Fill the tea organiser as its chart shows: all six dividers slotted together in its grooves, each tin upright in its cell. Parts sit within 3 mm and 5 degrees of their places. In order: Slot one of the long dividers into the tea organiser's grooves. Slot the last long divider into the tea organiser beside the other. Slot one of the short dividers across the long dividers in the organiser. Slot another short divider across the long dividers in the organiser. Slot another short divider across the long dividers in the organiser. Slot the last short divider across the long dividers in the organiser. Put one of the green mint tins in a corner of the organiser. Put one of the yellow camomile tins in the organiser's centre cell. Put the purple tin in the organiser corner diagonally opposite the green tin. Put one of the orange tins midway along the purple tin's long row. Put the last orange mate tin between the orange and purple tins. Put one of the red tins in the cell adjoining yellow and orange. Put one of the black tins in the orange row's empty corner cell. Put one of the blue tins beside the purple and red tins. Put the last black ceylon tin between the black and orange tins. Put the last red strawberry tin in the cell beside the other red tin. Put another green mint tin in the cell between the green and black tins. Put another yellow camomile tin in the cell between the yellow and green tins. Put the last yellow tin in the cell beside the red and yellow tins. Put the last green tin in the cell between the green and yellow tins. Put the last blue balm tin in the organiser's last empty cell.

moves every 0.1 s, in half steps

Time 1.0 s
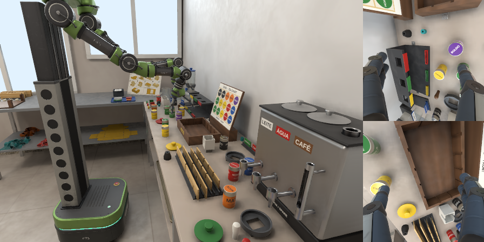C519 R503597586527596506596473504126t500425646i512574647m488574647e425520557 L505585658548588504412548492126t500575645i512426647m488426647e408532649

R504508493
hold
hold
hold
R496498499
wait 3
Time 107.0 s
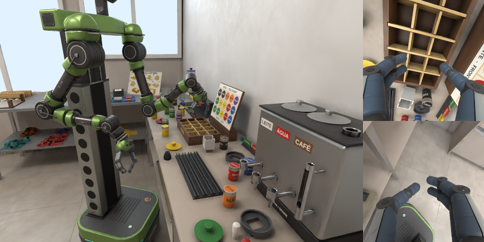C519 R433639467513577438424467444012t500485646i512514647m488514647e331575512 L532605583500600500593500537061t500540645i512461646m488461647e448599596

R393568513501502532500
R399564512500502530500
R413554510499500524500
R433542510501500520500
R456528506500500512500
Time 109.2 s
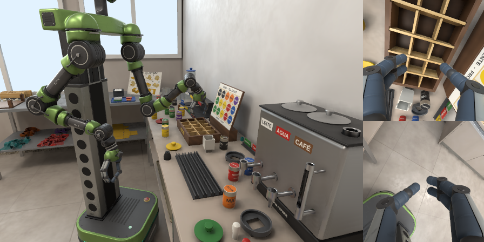C519 R415652468499578437434452442012t500485646i512514647m488514647e325568507 L529605587500600499591500541061t500540645i512461646m488461647e446599596

B498473544
B497467553
B497462561
B498459568
B498456573
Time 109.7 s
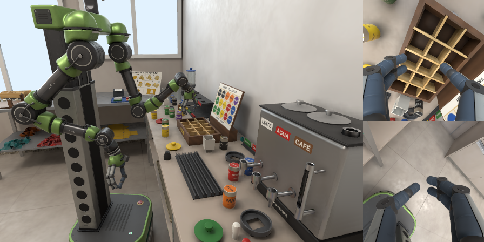C519 R428652456513578439449452428012t500485646i512514647m488514647e331568476 L513604598500600500580500560061t500540645i512461646m488461647e431599588

B498454576
B498453578
B498454577
B498455575
B498457571
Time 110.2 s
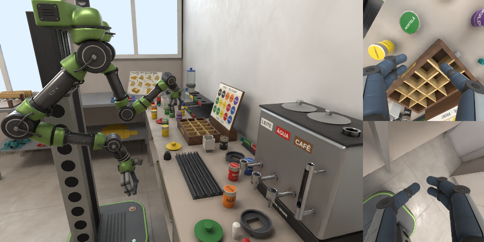C519 R448652446530578445472452417012t500485646i512514647m488514647e350568438 L489604606500600500559500581061t500540645i512461646m488461647e413599574

B498460566
B498465558
B498470549
B498476540
B498483530
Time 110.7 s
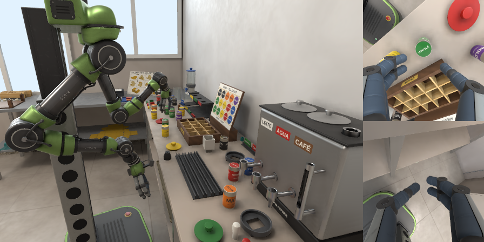C519 R463653443540578452488452413012t500485646i512514647m488514647e370568414 L473604608500600500542500591061t500540645i512461646m488461647e404599561

B499490518
hold
hold
L499502502 B500500500
L502510501
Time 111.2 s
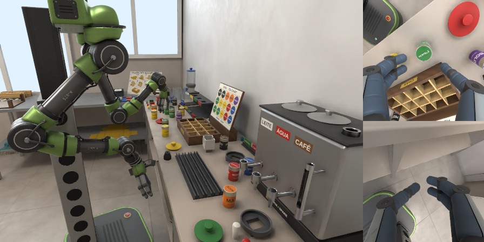C519 R465652443541578453490452413012t500485646i512514647m488514647e373568411 L471605608500600500540500591061t500540645i512461646m488461647e402599559

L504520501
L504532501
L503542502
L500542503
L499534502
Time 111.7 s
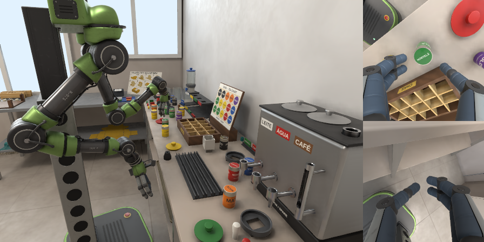C519 R465652443541578453490452413012t500485646i512514647m488514647e373568411 L472612609500600500540500591061t500540645i512461646m488461647e400600557

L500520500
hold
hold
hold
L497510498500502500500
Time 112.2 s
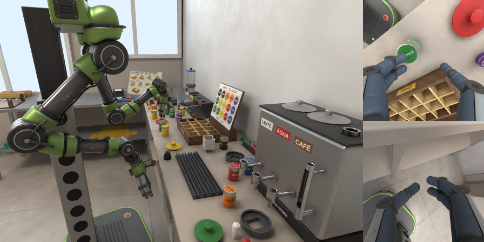C519 R465652443541578453490452413012t500485646i512514647m488514647e373568411 L472614609500600500540500591061t500540645i512461646m488461647e399600557

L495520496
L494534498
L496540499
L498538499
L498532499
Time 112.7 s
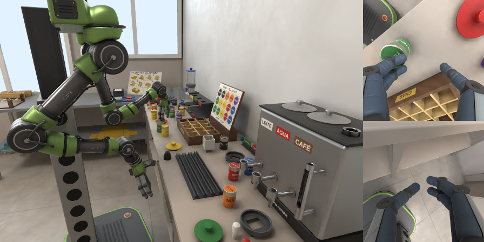C519 R465652443541578453490452413012t500485646i512514647m488514647e373568411 L471620608500600500541500591061t500540645i512462645m488462646e396601555

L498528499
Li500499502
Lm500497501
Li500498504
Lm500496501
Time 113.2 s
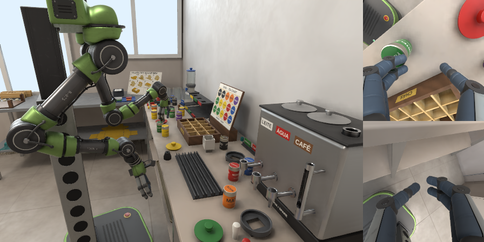C519 R465653443541578453490452413012t500485646i512514647m488514647e373568411 L471621608499600498541502591060t500540645i512462644m488463646e396600555

L499522502
L497512500i500498505m500496501
L498500499m500495501
L498482499i500497504
L498468499
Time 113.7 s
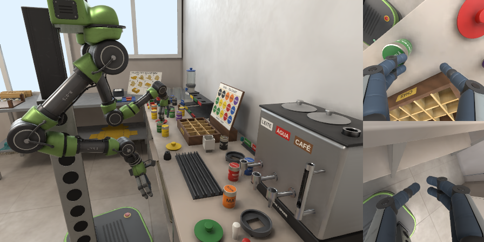C519 R465653443541578453490452413012t500485646i512514647m488514647e373568411 L471619608499600498541502591063t500540645i512460649m488459647e397601556

L498458499m500500499
L498460499i500501498m500502499
L498474499
hold
Lm500501500
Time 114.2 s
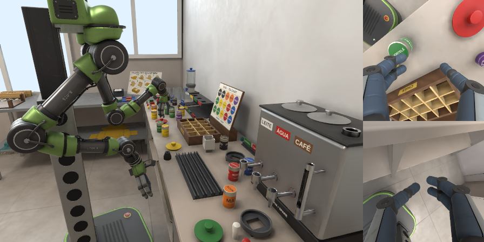C519 R465652443541578453490452413012t500485646i512514647m488514647e373568411 L471613608500600500541500591062t500540645i512461647m488460646e398600556

Li500500499
hold
L498500496
L491500486
L481500471
L470498453
L464500441
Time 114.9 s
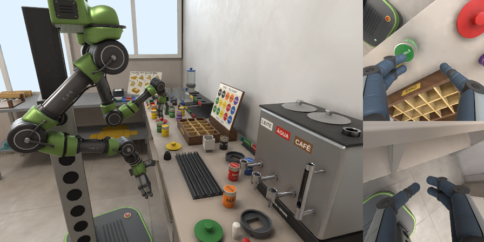C519 R465652443541578453490452413012t500485646i512514647m488514647e373568411 L469613604500600500541500591062t500540645i512461646m488461647e395601554

L465504442
L473508455502498501500
L485506474
hold
hold
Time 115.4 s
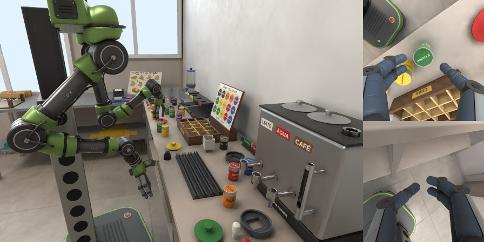C519 R465652443541578453490452413012t500485646i512514647m488514647e373568411 L464614595500600501540499591062t500540645i512461646m488461647e388602550

hold
hold
hold
L497512500498502499500
L498524503
L498536503
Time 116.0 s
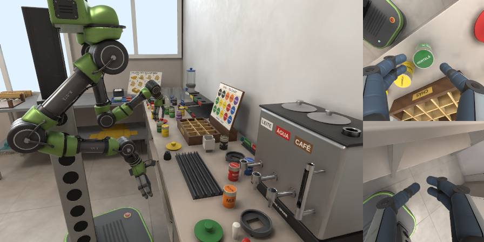C519 R465652443541578453490452413012t500485646i512514647m488514647e373568411 L463616596500600500541500591062t500540645i512461646m488461647e387602550

L499542502
L499540502
L498534499
L500520500
L500510500
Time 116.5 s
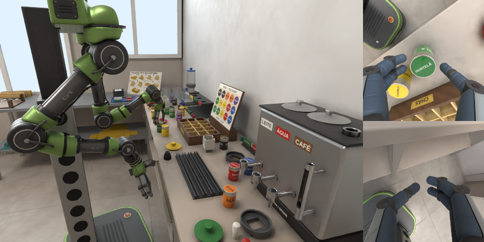C519 R465652443541578453490452413012t500485646i512514647m488514647e373568411 L463624596500600500541500591062t500540645i512461646m488461647e384602548

hold
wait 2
L498502499t500492500i500508500m500508500
Lt500488500i500512500m500512500
L500504500t500488500i500512500m500512500
L500504500t500496500i500503500m500503500
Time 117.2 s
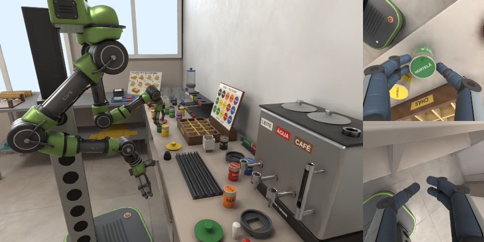C519 R465652443541578453490452413012t500485646i512514647m488514647e373568411 L463624596500600500541500591043t500530645i512470647m488470647e383602548

L500502500t500497499i500501499m500502499
L500498500t500491497i500506498m500507498
L500484500t500486496i500510498m500511497
L502468501i500510498
L511448505t500486497i500512498m500513498
L525434511
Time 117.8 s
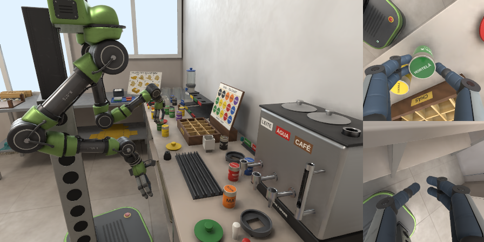C519 R465652443541578453490452413012t500485646i512514647m488514647e373568411 L464620596500600500541500591040t500528644i512471646m488470646e386602549

L555438523
L582446533m500513497
L601456542
L607460544
L608460545
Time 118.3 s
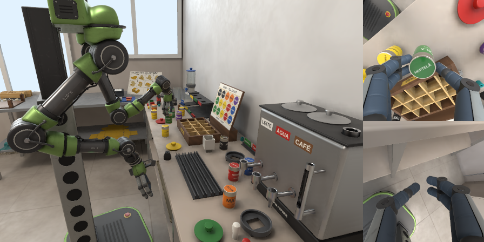C519 R465652443541578453490452413012t500485646i512514647m488514647e373568411 L481609603500600500541500591040t500528645i512471646m488471647e407598558

L605460543
L599462541
L589464538
L570472529500498497500
L549478521
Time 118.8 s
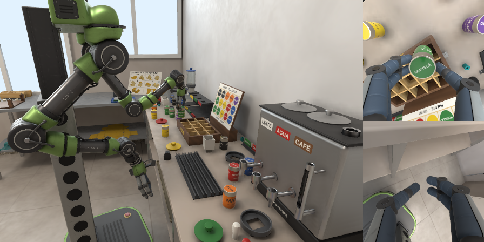C519 R465652443541578453490452413012t500485646i512514647m488514647e373568411 L502601612500600500541501591040t500528645i512471646m488471647e426589567

L526488512
hold
hold
L498498499
hold
L498500499
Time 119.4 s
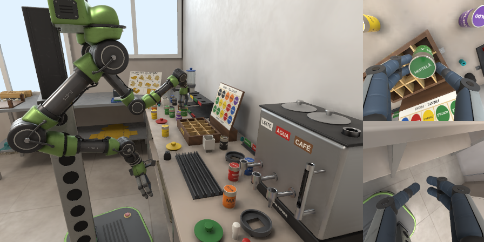C519 R465652443541578453490452413012t500485646i512514647m488514647e373568411 L506600613500600499540500591040t500528645i512471646m488471647e429587568

L497512500
L497528500
L497548500
L497560500
L497568500
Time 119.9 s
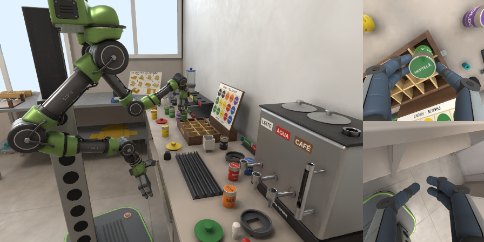C519 R465652443541578453490452413012t500485646i512514647m488514647e373568411 L506609614500600499540500591040t500528645i512471646m488471647e427588567

L497570500
L498562499
L498552499
L498536499
L498524499
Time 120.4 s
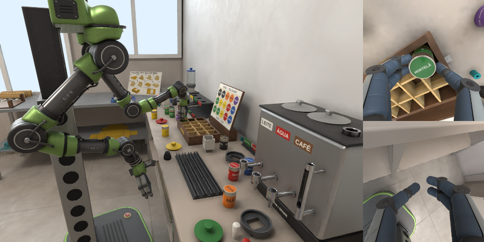C519 R465652443541578453490452413012t500485646i512514647m488514647e373568411 L506621614500600499540500591040t500528645i512471646m488471647e423591565

L497512500
hold
hold
hold
L498502499499500502500t500493499i500506499m500506499
Lt500499500i500500501m500501500
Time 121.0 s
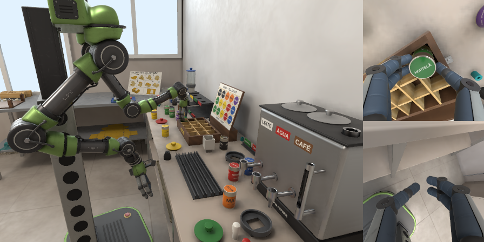C519 R465652443541578453490452413012t500485646i512514647m488514647e373568411 L505622614500600499540501591041t500529645i512471646m488471647e423591565

Lt500501500i500498500m500498500
L498500499t500502500i500497500m500497500
L498498499t500503500i500496500m500496500
L498494499t500508500i500493500m500493500
L498490499t500509500i500493500m500493500
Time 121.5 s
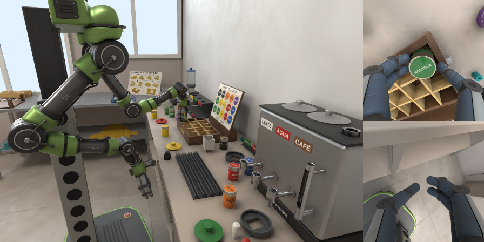C519 R465652443541578453490452413012t500485646i512514647m488514647e373568411 L505622614500600499540501591053t500535645i512465647m488464647e423591565

L498488499
L500480500
L498470499m500499500
L490454490
L476444475500502500500
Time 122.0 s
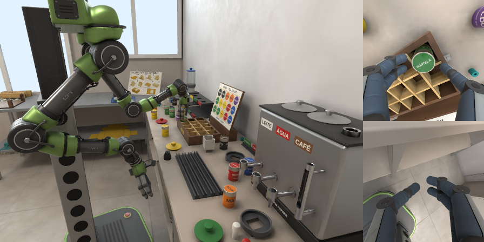C519 R465652443541578453490452413012t500485646i512514647m488514647e373568411 L505616613500600499541501591061t500540645i512462647m488461647e424590566

L455454450500508500500
L435474427500514500500
L420492409500518500500
L416498406500520500500
L415498403500520500500
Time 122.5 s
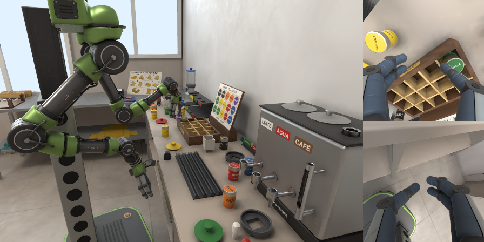C519 R465652443541578453490452413012t500485646i512514647m488514647e373568411 L490611596501600500551500586061t500540645i512462647m488461647e412596558

L416498406499522502500
L422500410499522502500
L429504421499520502500
L447512441499514502500
L464518461499508502500
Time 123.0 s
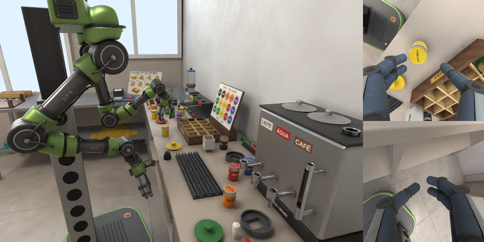C519 R465652443541578453490452413012t500485646i512514647m488514647e373568411 L475612579500600500562500578061t500540645i512462647m488461647e394601550

L483516480
L492508491500502500500
L498502499
L500500500
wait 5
L500500500
hold
hold
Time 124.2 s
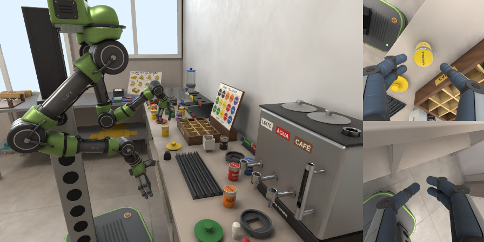C519 R465652443541578453490452413012t500485646i512514647m488514647e373568411 L474614577500600500563500578061t500540645i512462647m488461647e390602549

L500510500
L499522502
L499536502
L499542502
L499540502
